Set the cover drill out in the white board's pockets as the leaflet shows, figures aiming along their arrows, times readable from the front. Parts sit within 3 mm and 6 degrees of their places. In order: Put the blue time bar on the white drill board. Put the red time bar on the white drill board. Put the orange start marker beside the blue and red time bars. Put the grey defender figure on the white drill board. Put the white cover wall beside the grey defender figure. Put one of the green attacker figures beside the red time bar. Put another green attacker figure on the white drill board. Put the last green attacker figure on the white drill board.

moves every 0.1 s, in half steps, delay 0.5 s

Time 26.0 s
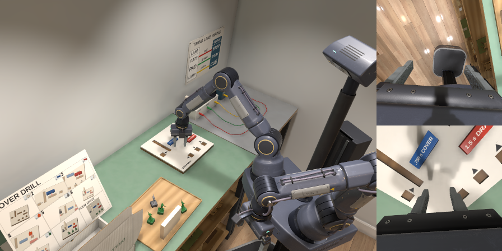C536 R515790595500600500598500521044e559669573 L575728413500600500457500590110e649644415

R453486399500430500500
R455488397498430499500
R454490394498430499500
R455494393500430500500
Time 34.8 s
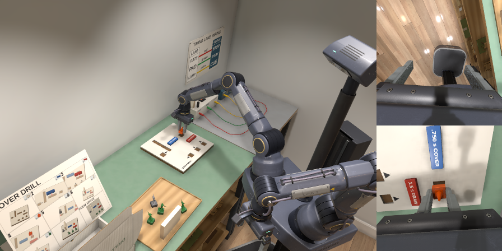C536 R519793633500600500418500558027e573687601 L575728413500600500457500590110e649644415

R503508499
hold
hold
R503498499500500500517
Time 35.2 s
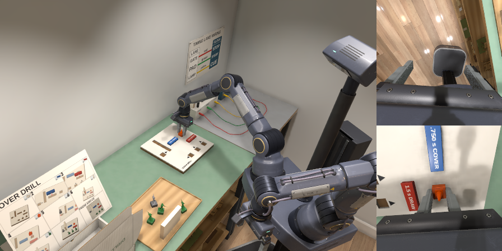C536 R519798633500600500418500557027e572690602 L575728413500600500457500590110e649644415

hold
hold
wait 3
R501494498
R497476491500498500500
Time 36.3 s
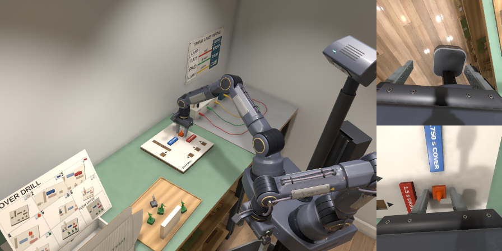C536 R519799633500600500418500557044e572691602 L575728413500600500457500590110e649644415

R454498394503474499500
R459500390500474500500
R465498385500472500500
R473494383500472500500e476488468
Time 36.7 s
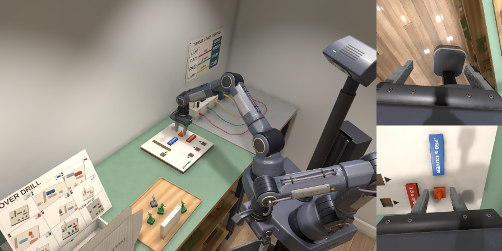C536 R517794630500600500417500555044e571686600 L575728413500600500457500590110e649644415

R480488383500472500500
R486484381500472500500
R489482381500472500500
R489484384497472501500
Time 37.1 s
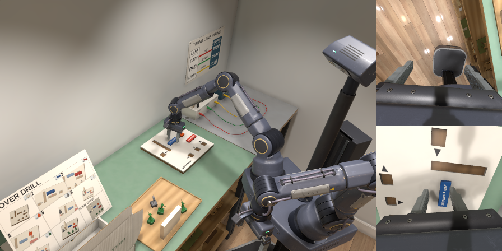C536 R506792607500600501407500538044e564682592 L575728413500600500457500590110e649644415

R487488384497470501500
R485492386497470501500
R484494385498470499500
R483494387498470499500
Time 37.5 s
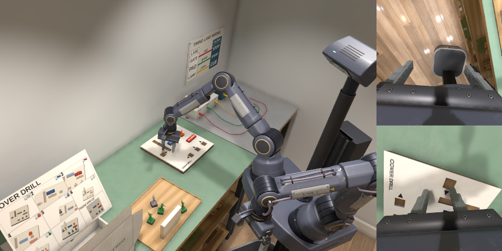C536 R502791586500600501402500521044e560679584 L575728413500600500457500590110e649644415

R480492387497472501500
R483488387497472501500
R484484388500474500500e468516453
R488482385500476500500
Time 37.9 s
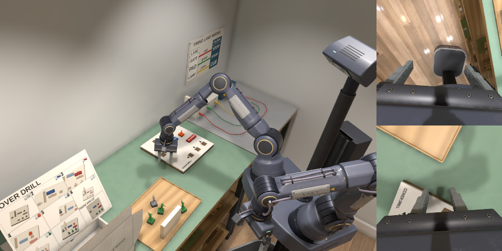C536 R498788558500600500400500497044e554677576 L575728413500600500457500590110e649644415

R489484391502478501500
R491488406502480501500
R494498420500484500500
R496510443499488502500
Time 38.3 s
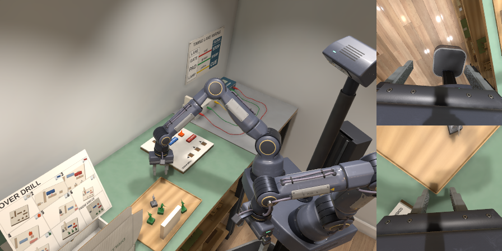C536 R494787535500600499403500477044e547680567 L575728413500600500457500590110e649644415

R498518466
R500514486
R500506496500500500500
hold
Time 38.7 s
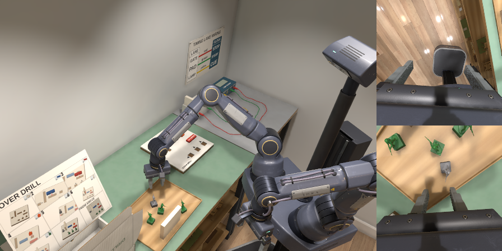C536 R491784513501600500408501461044e541682556 L575728413500600500457500590110e649644415

hold
R503518499
R503538499
R503554499
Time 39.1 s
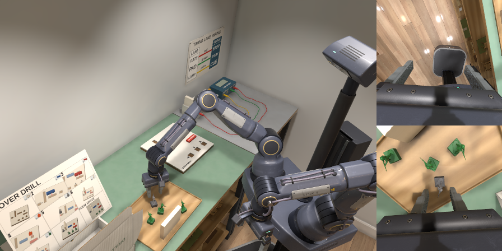C536 R491786504500600500410500456044e538686550 L575728413500600500457500590110e649644415

R502558501
R502550501
R502536501
R501518498
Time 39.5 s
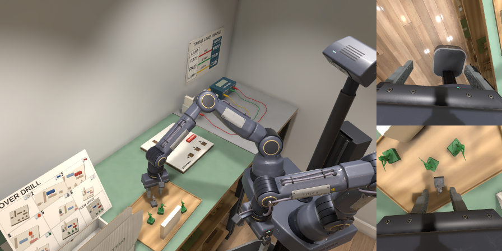C536 R490788504500600500410500456044e538687550 L575728413500600500457500590110e649644415

hold
hold
hold
R502498501500500500460
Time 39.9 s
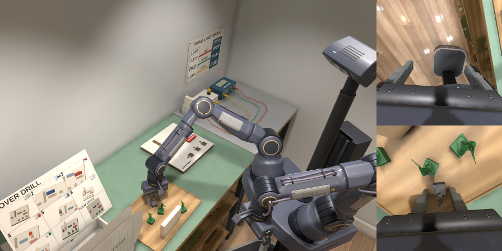C536 R490800504500600500410500456044e535693548 L575728413500600500457500590110e649644415

R502498501500500500460
R502498501500500500460
hold
hold
R503498499500500500471
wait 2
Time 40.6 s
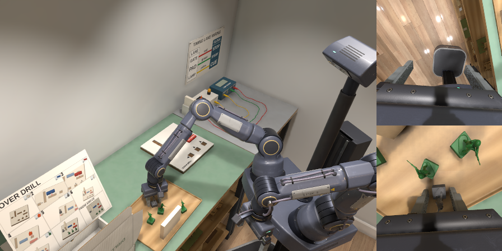C536 R490802504500600500410500456044e534695548 L575728413500600500457500590110e649644415

R501486506
R503466514500504500500
R502454537500514500500
R503462569500524500500e522472550
R504480600498534499500e527476565
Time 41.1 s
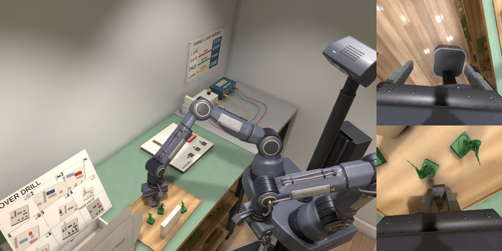C536 R490802504500600500410500456027e534695548 L575728413500600500457500590110e649644415

R507496611498538499500e526484562
R506500613500540500500
R506496616502544501500
R507488614502544501500
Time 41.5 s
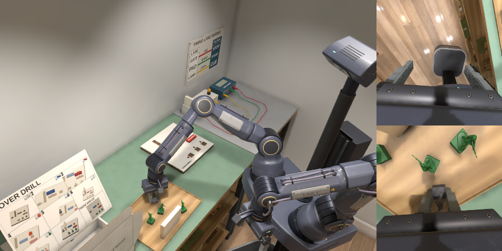C536 R491797507500600500409500459027e536691550 L575728413500600500457500590110e649644415

R511486616503546499500
R510486618503546499500
R508490617502546501500
R507488614500544500500
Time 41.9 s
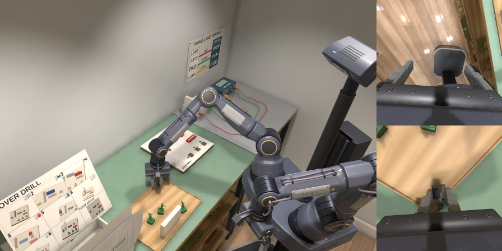C536 R491795526501600499402501481027e542686563 L575728413500600500457500590110e649644415

R510482614500542500500
R510480602500536500500
R510486587500532500500
R506498568500526500500
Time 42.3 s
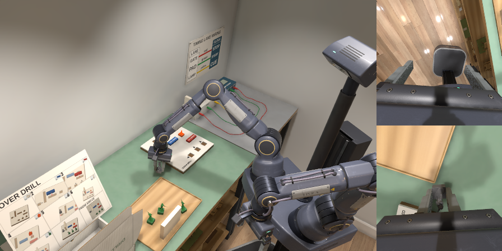C536 R493792553500600501402500518027e549682572 L575728413500600500457500590110e649644415

R505514541499516502500
R505518522500508500500
R505510508
R502500501502500501500
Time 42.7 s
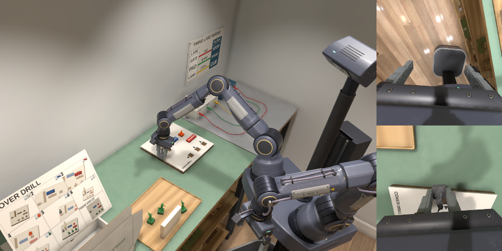C536 R494790574500600500410500543027e554681580 L575728413500600500457500590110e649644415

hold
hold
R504508498
R504520498
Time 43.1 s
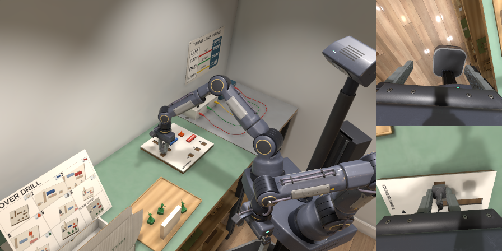C536 R495792587500600500418501557027e555683583 L575728413500600500457500590110e649644415

R503524499
R502520501e496518509
R503516499
R503512499
